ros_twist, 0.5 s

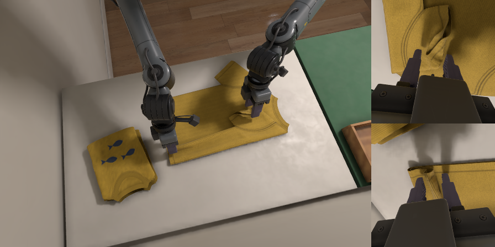R 348 -161 39, 27 1 -96, -96 -5 -27, 32. L 280 142 42, 27 2 -96, -96 -5 -27, 41. Base. Camera 536 -127 764, -33 4 -94, 21 98 -3

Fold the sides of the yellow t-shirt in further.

right_twist: {linear: {x: -0.001, y: -0.003, z: -0.006}, angular: {x: -0.02, y: 0.47, z: 0.00}}
right_gripper: {position: 0.032}
left_twist: {linear: {x: 0.012, y: 0.004, z: -0.021}, angular: {x: -0.02, y: 0.47, z: 0.00}}
left_gripper: {position: 0.041}
cmd_vel: {linear: {x: 0.000, y: 0.000}, angular: {z: 0.000}}
